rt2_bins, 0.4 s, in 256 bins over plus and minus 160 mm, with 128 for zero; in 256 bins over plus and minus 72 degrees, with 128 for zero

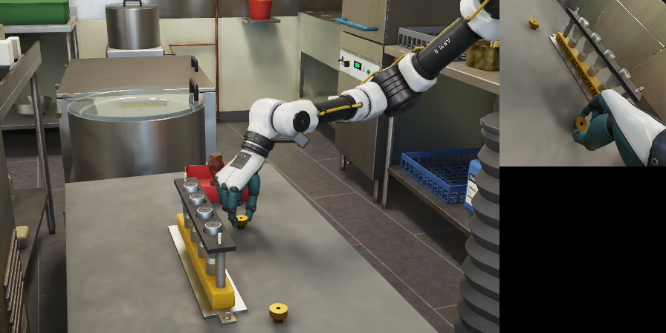R 442 -460 23, 1 0 -100, 98 18 1, 13, tips 15 26 124, 15 63 126, 6 44 67, -10 41 58, -21 40 53. Base. Camera 1088 447 538, -56 -76 -34, -81 59 0

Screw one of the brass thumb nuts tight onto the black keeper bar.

0 128 128 133 128 128 128 255 128 128 128 128 128 128 128 129 126 128 128 128 128 128 127 128 128 128
